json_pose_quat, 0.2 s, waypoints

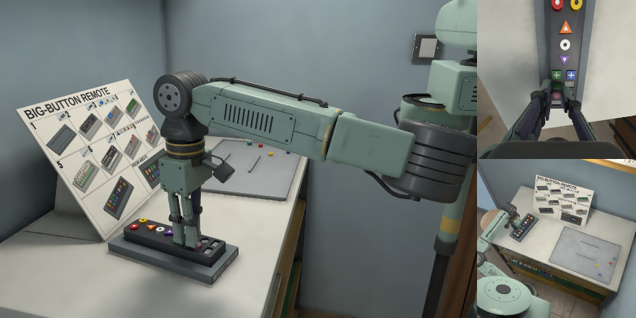R 664 291 68, 0 0 -100, -23 -97 0, 18. Camera 444 846 419, 22 -92 -34, -97 -23 0
{"arm": {"position": [0.664, 0.291, 0.068], "rotation": [0.000, 0.993, -0.114, -0.002], "gripper": 0.018}}

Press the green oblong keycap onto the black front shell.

{"arm": {"position": [0.664, 0.291, 0.064], "gripper": 0.010}}
